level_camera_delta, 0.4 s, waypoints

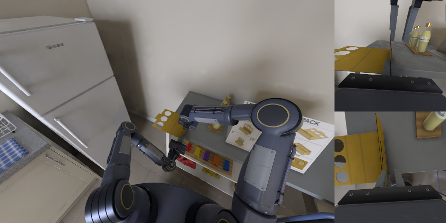R 140 609 444, 17 94 30, 88 -1 -48, 23. L 111 677 425, 46 0 89, 89 -1 -46, 1. Camera 703, 0 72 70, 100 0 0

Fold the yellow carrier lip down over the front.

R483514509500500501501 L502500499500501501499
